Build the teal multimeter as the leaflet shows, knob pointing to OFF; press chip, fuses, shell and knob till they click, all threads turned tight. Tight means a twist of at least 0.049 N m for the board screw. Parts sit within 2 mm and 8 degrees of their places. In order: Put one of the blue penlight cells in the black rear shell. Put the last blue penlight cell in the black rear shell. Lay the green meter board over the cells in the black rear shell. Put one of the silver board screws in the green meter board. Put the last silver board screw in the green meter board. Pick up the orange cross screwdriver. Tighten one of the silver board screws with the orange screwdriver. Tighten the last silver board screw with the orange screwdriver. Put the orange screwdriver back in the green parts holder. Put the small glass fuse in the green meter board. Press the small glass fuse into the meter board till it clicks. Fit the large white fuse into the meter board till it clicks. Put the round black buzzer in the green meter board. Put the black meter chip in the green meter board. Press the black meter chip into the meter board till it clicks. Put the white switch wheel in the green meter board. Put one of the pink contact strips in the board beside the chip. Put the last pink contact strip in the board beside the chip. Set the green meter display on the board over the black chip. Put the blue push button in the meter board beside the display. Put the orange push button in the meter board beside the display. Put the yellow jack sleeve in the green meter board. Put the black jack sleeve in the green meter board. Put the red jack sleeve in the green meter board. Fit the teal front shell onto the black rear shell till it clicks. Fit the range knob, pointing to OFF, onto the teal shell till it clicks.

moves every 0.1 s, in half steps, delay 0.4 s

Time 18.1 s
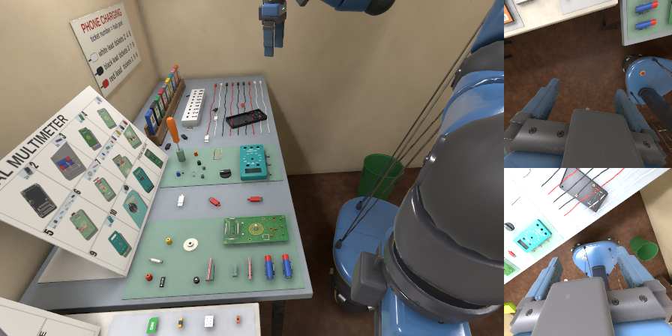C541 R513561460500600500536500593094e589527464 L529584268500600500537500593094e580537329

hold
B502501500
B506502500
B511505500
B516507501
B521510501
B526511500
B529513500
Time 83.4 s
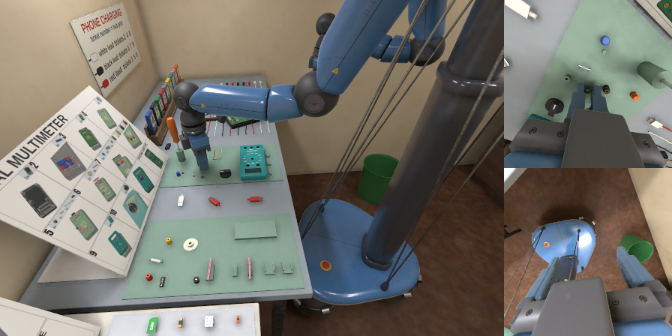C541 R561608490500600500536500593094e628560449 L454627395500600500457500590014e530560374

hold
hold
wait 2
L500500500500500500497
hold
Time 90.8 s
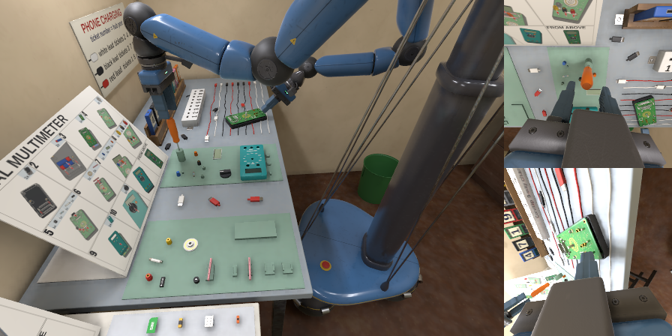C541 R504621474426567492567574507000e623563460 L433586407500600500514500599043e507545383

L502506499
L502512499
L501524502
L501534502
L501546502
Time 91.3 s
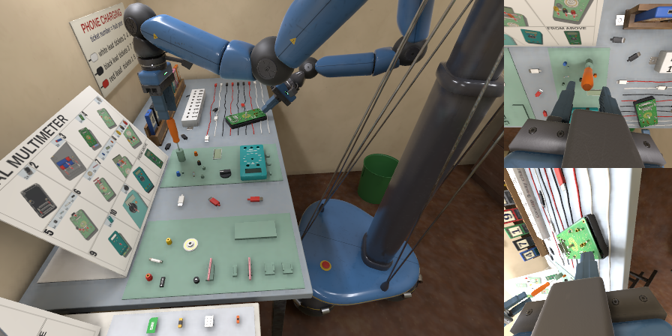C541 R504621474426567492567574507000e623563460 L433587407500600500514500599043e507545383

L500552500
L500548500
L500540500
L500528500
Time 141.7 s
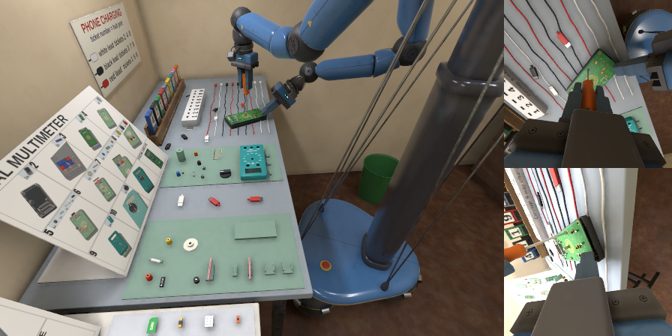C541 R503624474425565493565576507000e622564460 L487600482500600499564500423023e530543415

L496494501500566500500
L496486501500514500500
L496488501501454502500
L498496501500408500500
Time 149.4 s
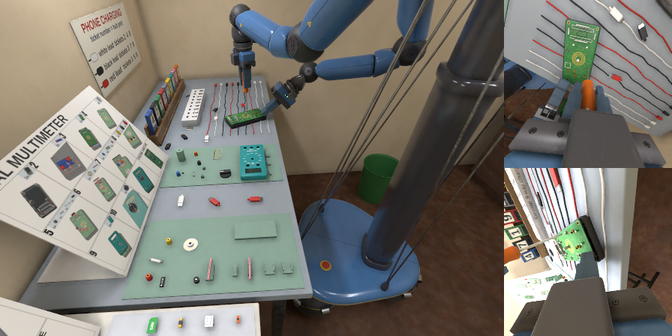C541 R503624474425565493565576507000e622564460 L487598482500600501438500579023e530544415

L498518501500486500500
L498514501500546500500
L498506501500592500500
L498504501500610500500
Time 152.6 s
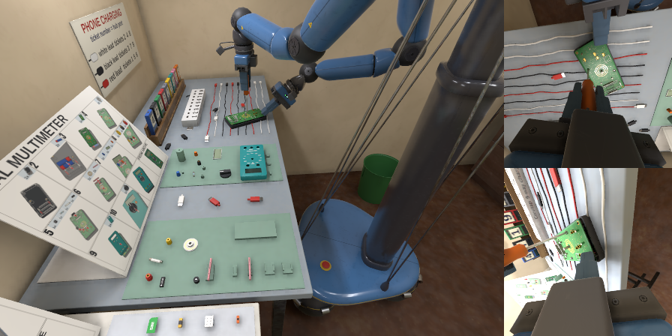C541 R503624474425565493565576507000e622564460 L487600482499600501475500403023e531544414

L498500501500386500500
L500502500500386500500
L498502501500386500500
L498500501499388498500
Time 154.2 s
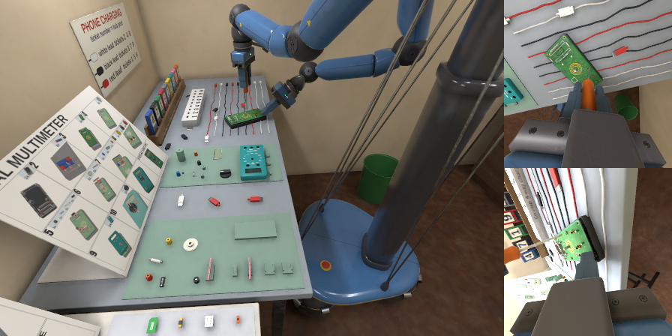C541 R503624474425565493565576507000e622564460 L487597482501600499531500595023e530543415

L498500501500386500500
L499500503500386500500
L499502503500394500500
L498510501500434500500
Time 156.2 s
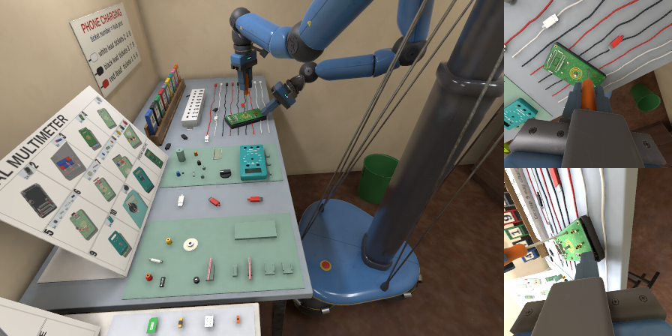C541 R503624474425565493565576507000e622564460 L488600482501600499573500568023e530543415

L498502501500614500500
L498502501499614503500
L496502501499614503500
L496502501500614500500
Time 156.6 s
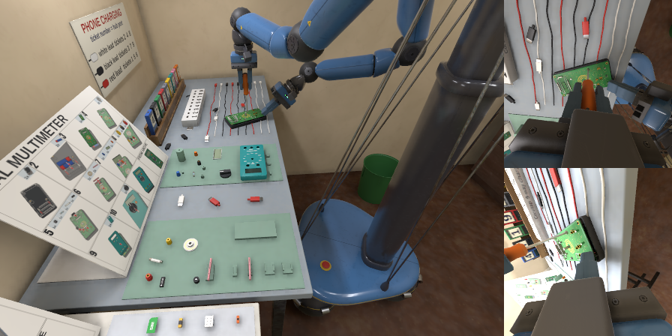C541 R503624474425565493565576507000e622564460 L487600482500600499599500488023e530543415

L496502501500614500500
L496502501501614502500
L496502501501606502500
L496502501501566502500
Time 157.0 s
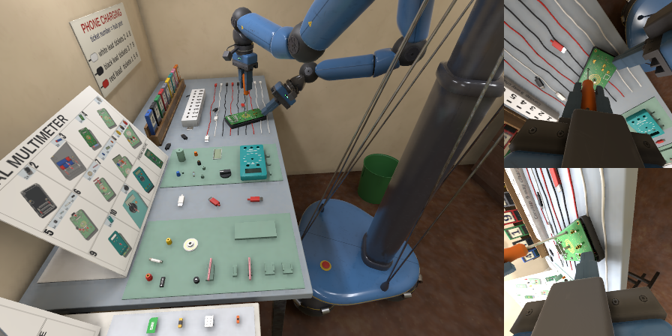C541 R503624474425565493565576507000e622564460 L487600482499600499555500417023e531544415

hold
hold
hold
L496492501
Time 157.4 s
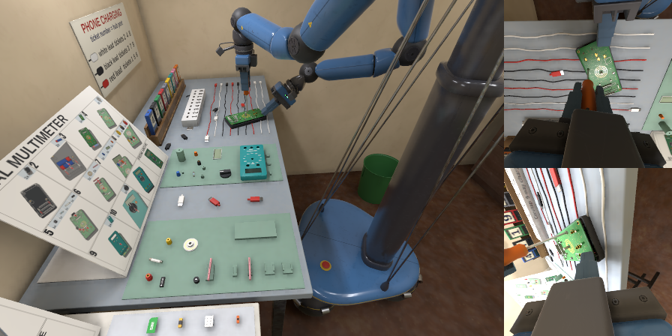C541 R503624474425565493565576507000e622564460 L487600482499600500476500403023e531544415

L496484501498494501500
L496484501498456501500
L501496502500414500500
L500502500500396500500
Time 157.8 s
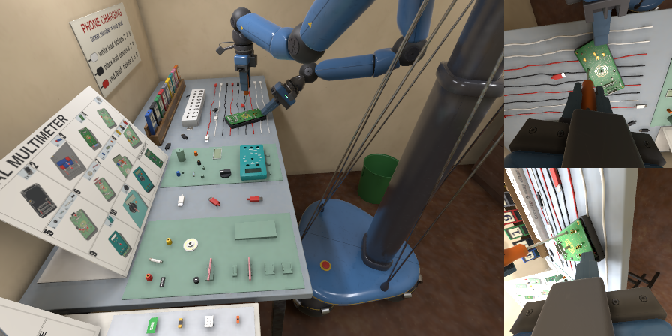C541 R503623474425565493565576507000e622564460 L487600482499600501475500403023e531544414

L498502501500392500500
L498500501500392500500
L498500501500392500500
L499500503500392500500
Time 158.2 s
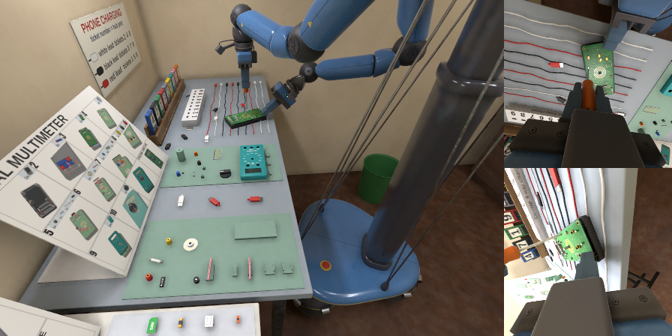C541 R504624474425566493565576507000e622564460 L487598482499600500529500404023e531544415

L499502503499400498500
L500510500499438498500
L498518501500486500500
L498514501500544500500
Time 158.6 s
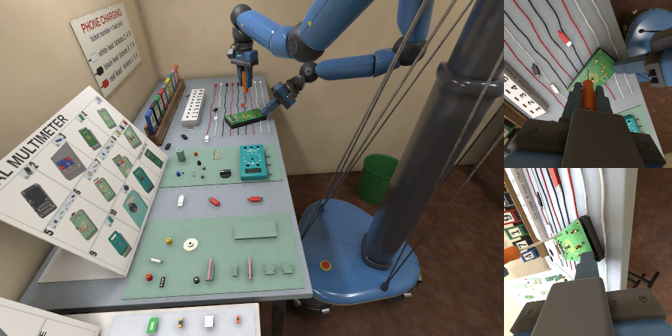C541 R504624474425566493565576507000e622564460 L487598482499600499590500456023e530543415

L498506501500588500500
L498504501500604500500
L496504501500608500500
L496504501500608500500
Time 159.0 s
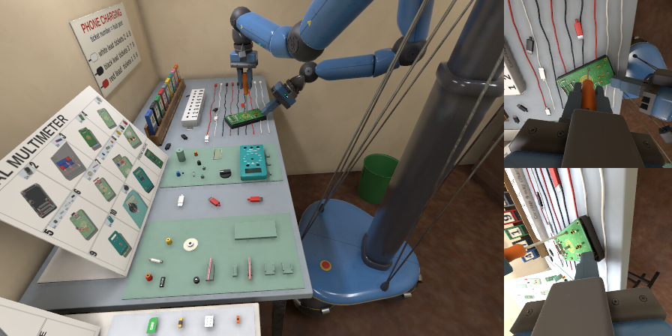C541 R504624474425566493565576507000e622564460 L487600482500600499597500476023e530543415

L498504501501608502500
L498504501501608502500
L496504501501600502500
L496504501500562500500
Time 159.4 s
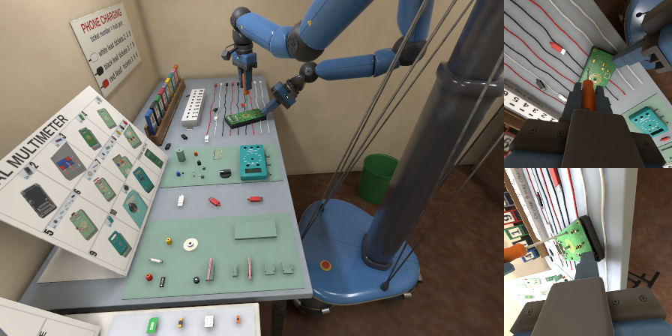C541 R503624474425565493565576507000e622564460 L487600482500600499551499414023e530543415

L496502501500522500500
hold
hold
L496490501
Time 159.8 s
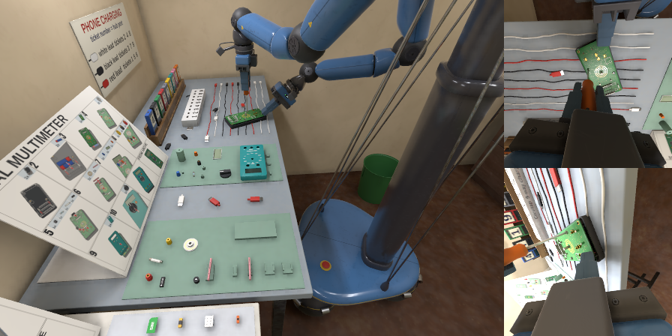C541 R503624474425565493565576507000e622564460 L487600482499600500479500402023e531544415

L495476498501496502500
R502514499 L488456489501486502500
R502506499 L481448477500472500500
R504486499500498494500 L470460462499450498500
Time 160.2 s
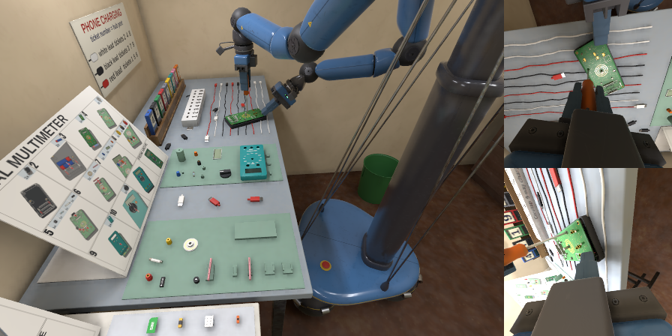C541 R503624474425565493565576507000e622564460 L487600482500600500475500403023e530544415

R508460499500496494500 L460476446497432499500
R523432505503488490500 L454490434498418501500
R545424508504476482540 L448496425500408500500
R570442514508460470540 L445500422500402500500
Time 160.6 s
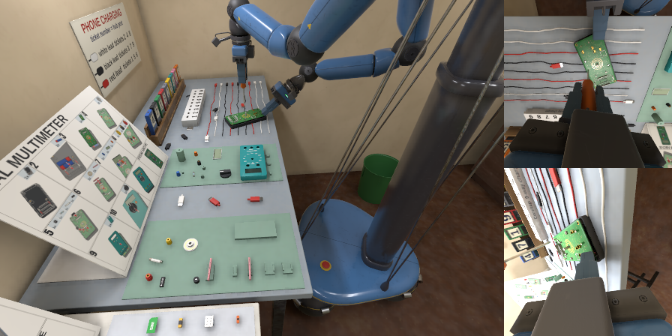C541 R504623474426567492566575507000e622564460 L484590478499600501491501400023e530545413

R594466520514446461540 L445500422500402500500
R613486526519438457540 L443500422498402501500
R623502531527432455540 L444502424497402499500
R626506534534430457540 L444500424500402500500
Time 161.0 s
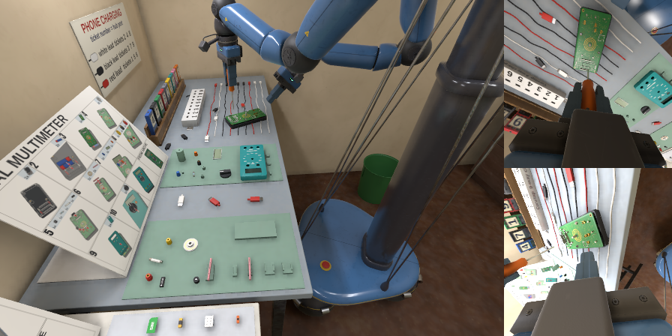C541 R514608476439577483574564522000e624563456 L472588461499600500561500421023e525548404

R623504537537432460540 L445500422500402500500
R609502534536440469540 L445498422500404500500
R589502530533450478540 L445498422500404500500
R560502521523466486540 L444500424498402501500
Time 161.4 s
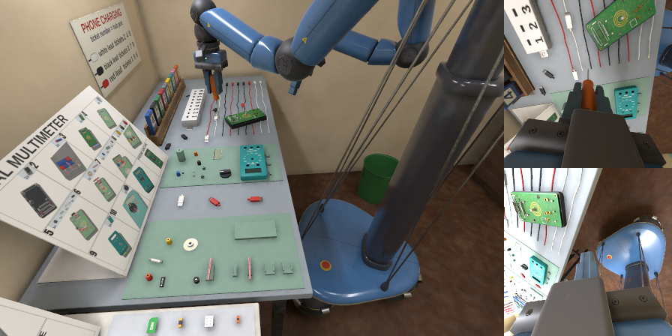C541 R540607482477595479566531568011e621563453 L459589444500600499599500485023e521549397

R536502513514480491540 L444500424498402501500
R518502509509490495500 L445500426500406500500
L448500431500412500500
L459500444500428500500
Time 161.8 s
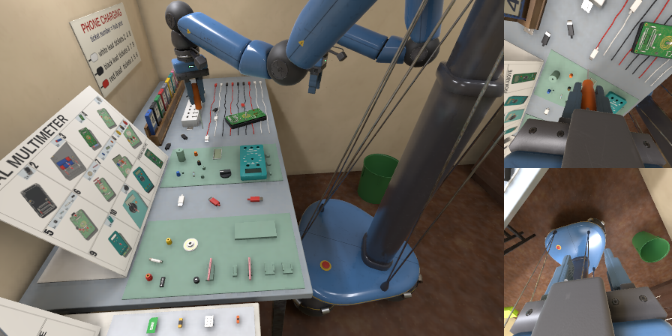C541 R558607488497600496542505591061e626561450 L448589429501600500588499548023e516549392

L470504457498446501500
L483510474499466503500
L492516488501482502500
L499512496
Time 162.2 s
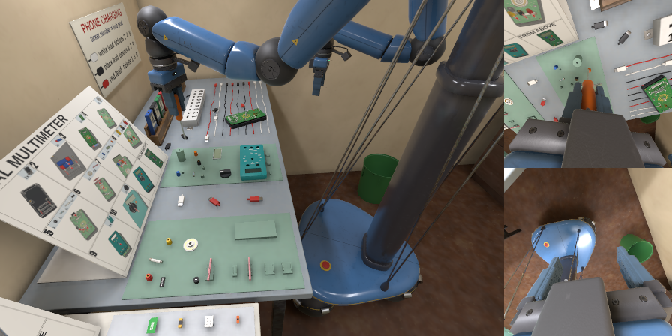C541 R561608490500600500536500593094e629560448 L437589413502600500537499593023e510546386

L499504498
hold
L500500500
hold
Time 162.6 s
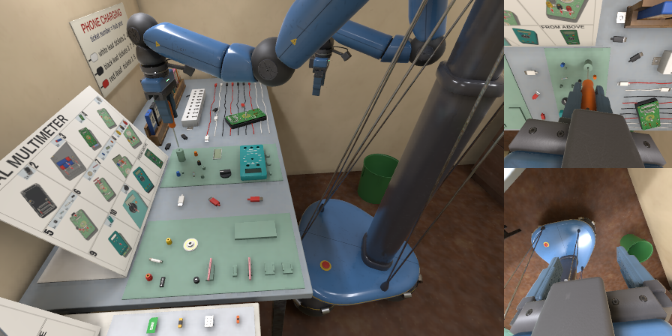C541 R561608490500600501536499593094e629560448 L433591408501600500514500599023e507545383

hold
hold
L502496499
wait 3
L501500502
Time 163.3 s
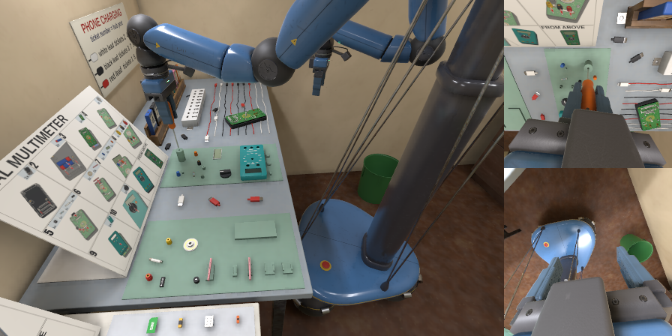C541 R561608490500600501536499593094e629560449 L433592408501600500515500599023e507545383

L501504502
L502510499
L502514499
L500514500
L500510500
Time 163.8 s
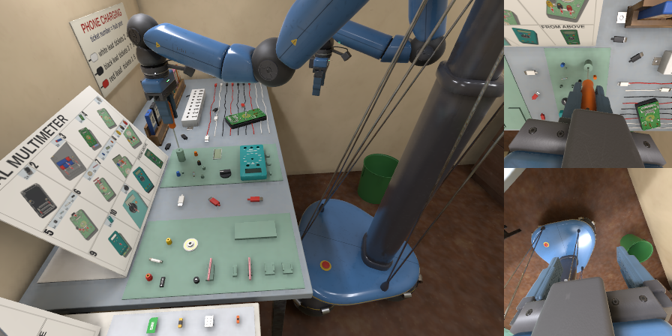C541 R561608490500600501536499593094e629560449 L433591408501600500515500599023e508545383

hold
hold
hold
L500504500
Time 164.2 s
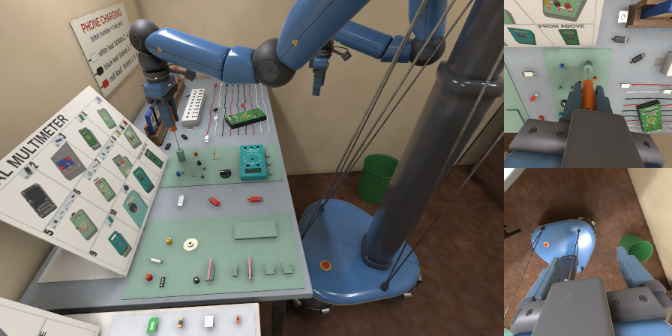C541 R561608490500600501536499593094e629560449 L433594408501600500515500599023e508546383

L500510500
L500520500
L502528499
L502530499
L502528499
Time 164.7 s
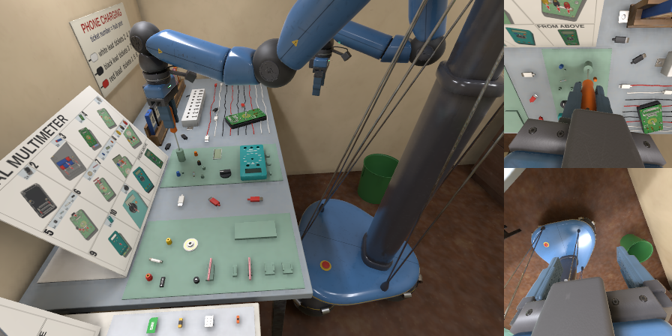C541 R561608490500600501536500593094e629560449 L433596408501600500515500599023e508546383

L500520500
L500514500
hold
hold
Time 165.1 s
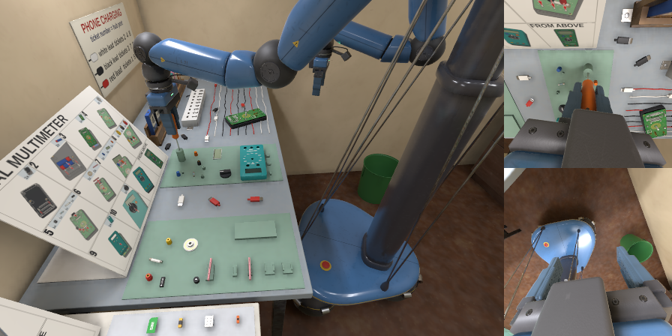C541 R561608490500600501536499593094e629560449 L433602408501600500515500599023e509546382

hold
L502500499500500500523
hold
hold
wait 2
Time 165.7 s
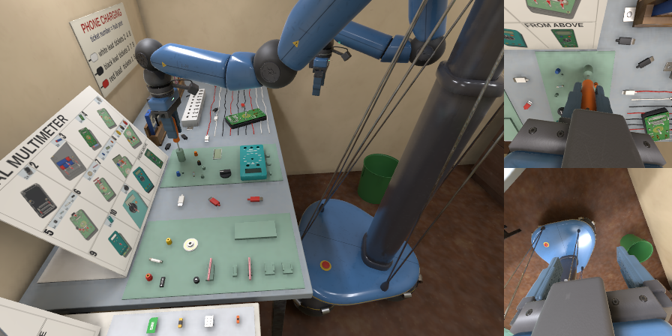C541 R561608490500600501536499593094e629560449 L433604408501600500515500599023e509546382

hold
hold
hold
hold
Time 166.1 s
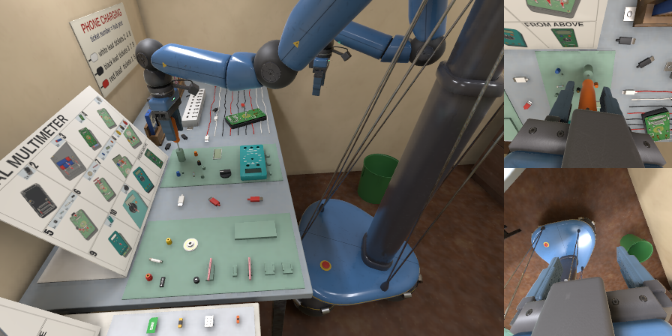C541 R561608490500600501536499593094e629560449 L434604408501600500515500599046e509546382

L500496500
L500486500
L500472500
L500452500
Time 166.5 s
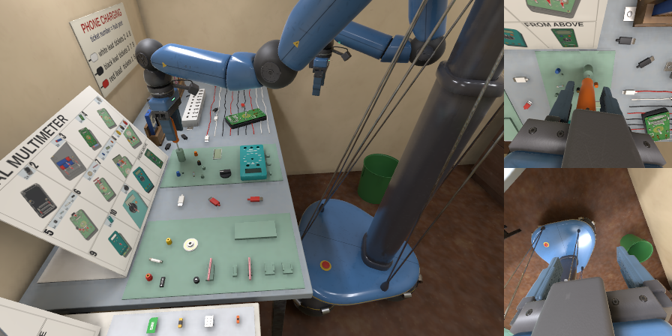C541 R561608490500600501536499593094e629560449 L434604408501600500515500599046e509546382

L500436500
L500438500
L504454501499498498500
L522484501500494500500
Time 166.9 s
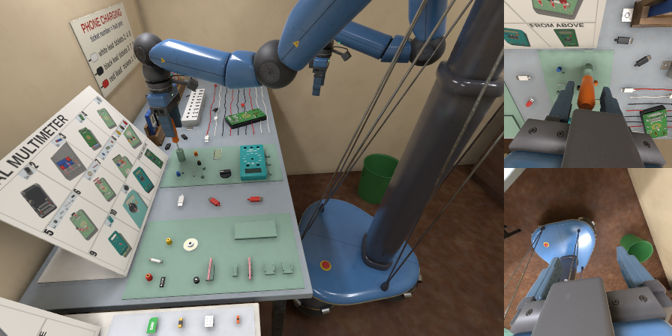C541 R561608490500600501536499593094e629560449 L433598408501600500515500599046e509546383

L540514501500490500484
L561546493500484500500
L571572484500476500500
L556598461500470500500
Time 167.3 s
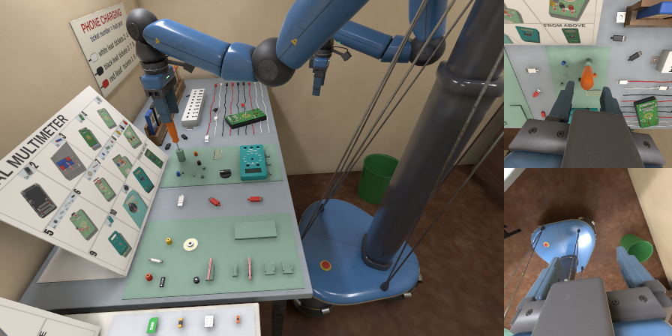C541 R561608490500600501536500593094e629560449 L434588408501600500513500599046e508545383

L530612441500468500500
L499606430500470500500
L476588432500476500500
L473558448500484500500
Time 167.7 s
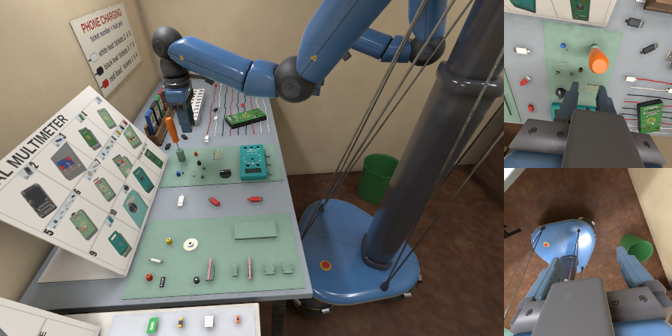C541 R561608490500600500536500593094e629560449 L447601406501600500499500600030e519554380

L481534469498492501500
L489514487499496503500
L497502497
hold
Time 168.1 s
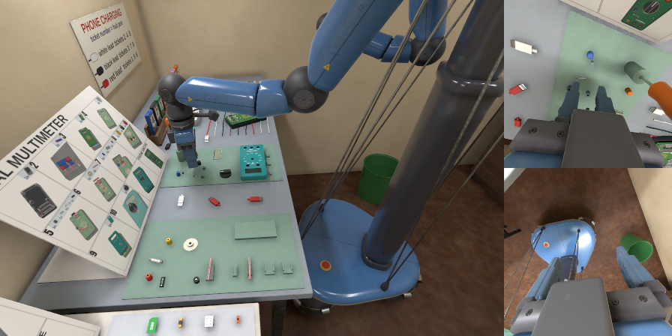C541 R561608490500600501536499593094e629560448 L447622391501600500478500598030e524557374

hold
L500502500
L500506500500498500500
L502512499
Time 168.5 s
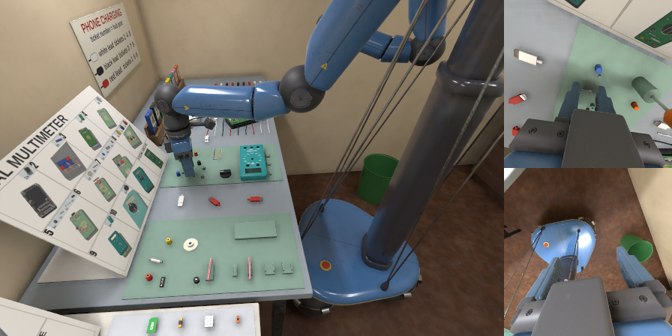C541 R561608490500600500536500593094e629560448 L445625388500600500475500597030e522556373

L502514499
L499510498
L499506498
L500504500
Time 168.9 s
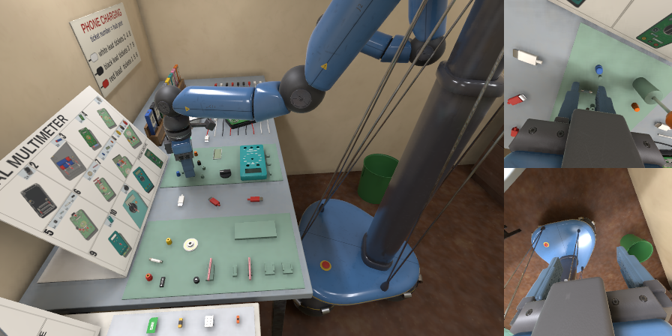C541 R561608490500600501536499593094e629560449 L445627388500600500474500597030e522556373

hold
hold
L500500500500500500482
hold
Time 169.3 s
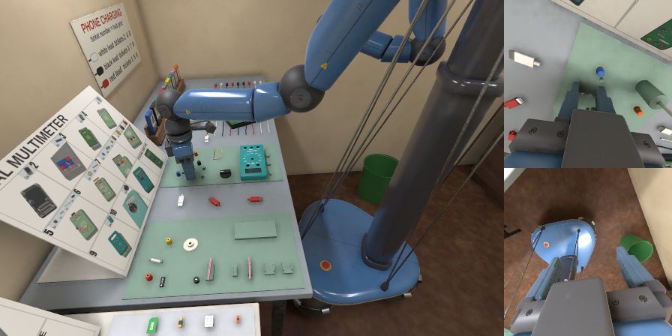C541 R561608490500600501536500593094e629560449 L445628388500600500474500597030e522556373

hold
hold
hold
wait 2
L502498499500500500490
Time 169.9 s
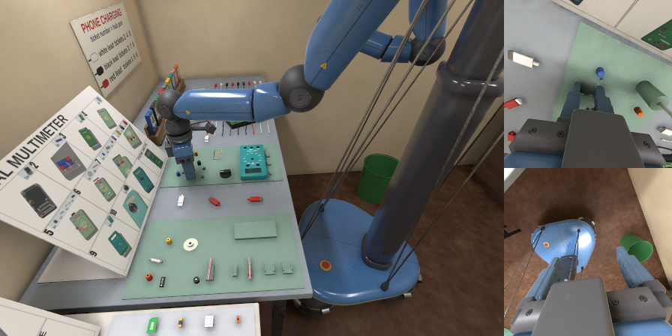C541 R561608490500600501536500593094e629560449 L445629388500600500474500597019e522556373

hold
L500500500
hold
L501498502
L501488504
L505474507
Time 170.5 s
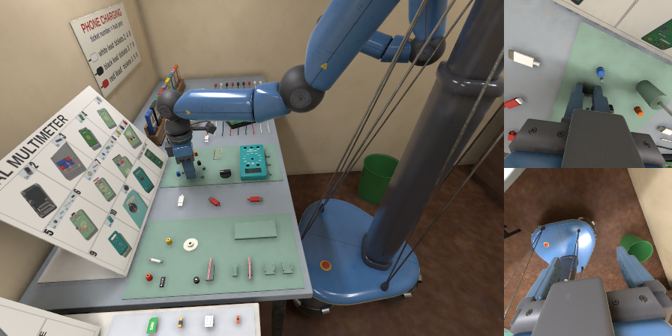C541 R561608490500600501536499593094e629560449 L445629388500600500474500597019e522556373

L514456523500498500500
L525444542500496500500
L539452565500496500500
L549470587499494498500
L556486599499494498500
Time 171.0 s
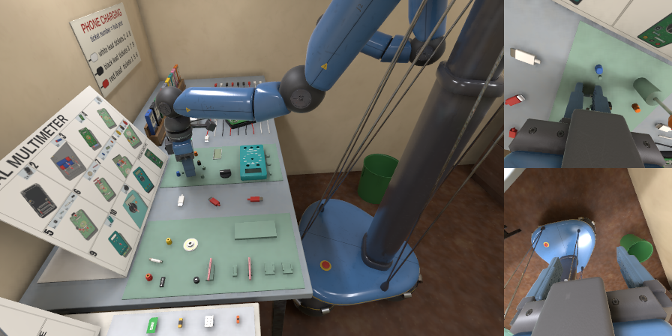C541 R561608490500600501536499593094e629560449 L445625389500600500474500597019e524557373

L560496606502494499500
L564500609502492499500
L563500607502492499500
L563500607502492499500
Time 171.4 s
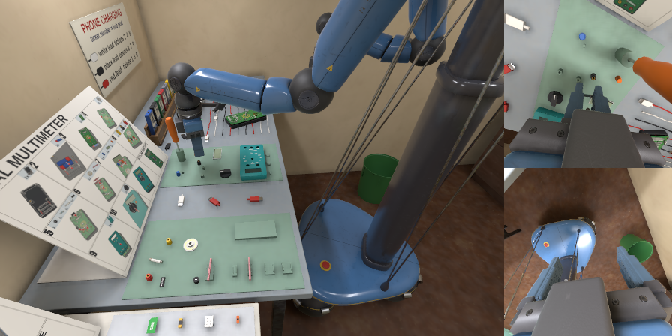C541 R561608490500600501536499593094e629560449 L453616402500600500471500596019e528559376

L564500609500492500500
L564500609500494500500
L562498610502494499500
L560500606502494499500
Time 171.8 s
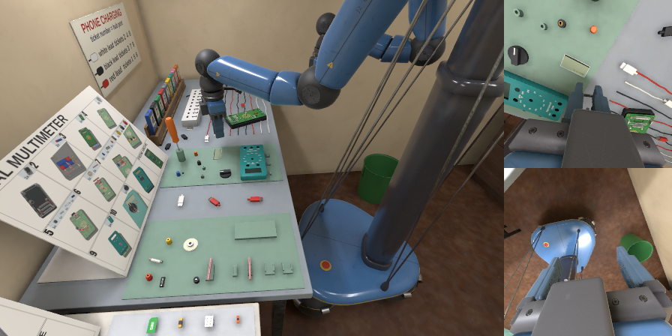C541 R561608490500600501536499593094e629560449 L467615426500600500466500594019e534559383

L559502602502494499500
L552510588502494499500
L540518571502494499500
L526524544
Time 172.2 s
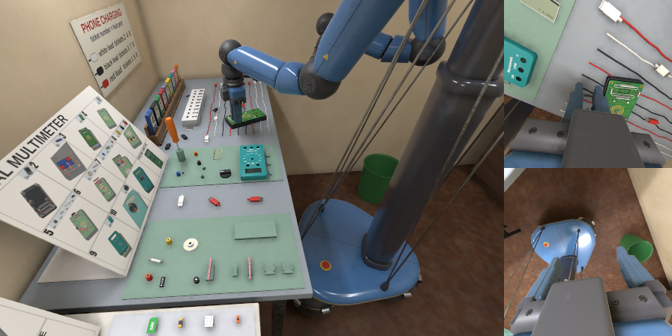C541 R561608490500600501536499593094e629560449 L481616450500600499461500592019e536557393

L515524524
L506514511
hold
hold
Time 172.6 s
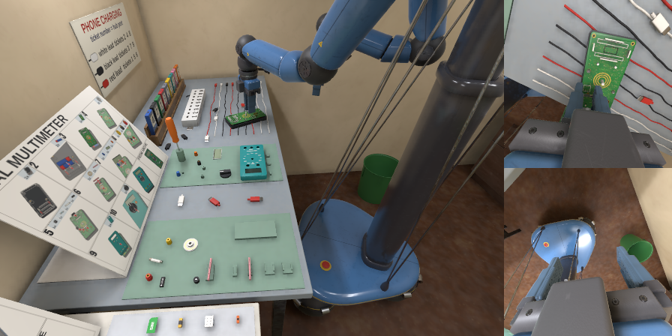C541 R561608490500600501536499593094e629560449 L492618470500600500456500590019e536553404

hold
hold
hold
L502502499
